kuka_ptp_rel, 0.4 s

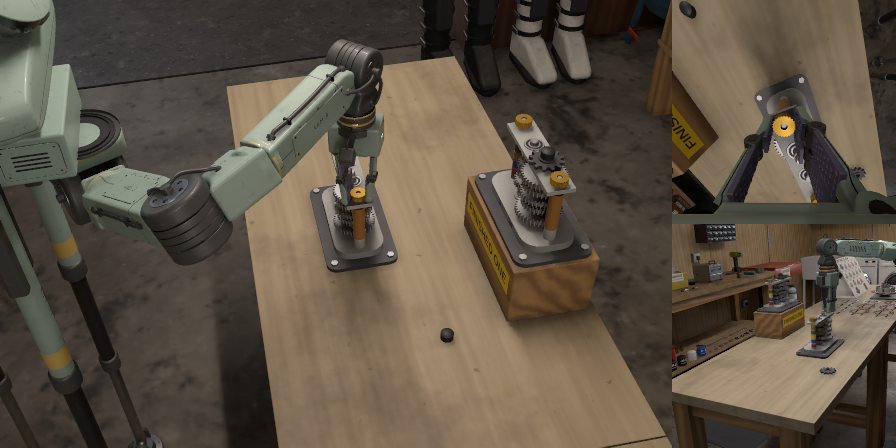R joints 67 112 -76 108 115 -96 -21, 664 -61 154, 0 0 -100, -92 40 0, 26. Torso joints 607. Base. Camera 459 -1108 1054, 11 73 -68, 98 -19 -4

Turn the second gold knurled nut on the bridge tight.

PTP_REL {A1 0.00, A2 0.39, A3 -0.31, A4 0.02, A5 0.14, A6 0.22, A7 47.19}
GRIP(15.8)
